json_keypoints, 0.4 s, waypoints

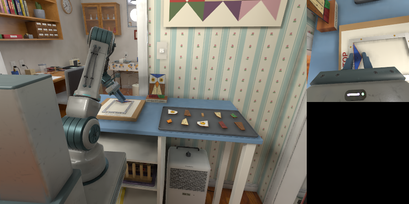R 581 -19 44, 1 -59 -80, -100 7 -6, 27. Base. Camera -405 -286 421, 93 6 -36, 7 -100 0
{"arm": {"points": [579.4, 52.3, 140.3, 604.2, -20.5, 45.2, 557.4, -17.4, 42.2]}, "base": [0.0, 0.0, 0.000]}

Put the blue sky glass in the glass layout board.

{"arm": {"points": [579.0, 52.4, 140.3, 611.5, -20.9, 45.8, 549.8, -16.7, 41.7]}}
